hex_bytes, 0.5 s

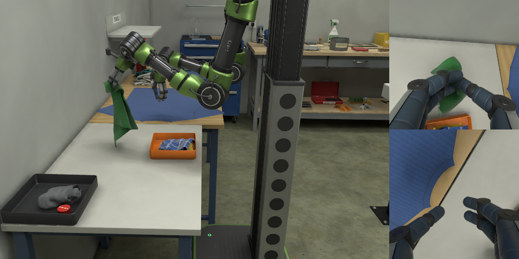R -179 534 1801, 0 100 0, 57 0 -82, 27, tips 0 -23 145, 12 22 146, -12 21 147. L -333 365 1443, -53 82 23, 15 -17 97, 0, tips 0 10 142, 12 4 143, -12 -3 147. Base. Camera 686, 0 37 93, 100 -1 0

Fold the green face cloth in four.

800800800800800800C9480080080080080080080080080098F89862B74F9EA78BFF9800800800800800800800800800800800800
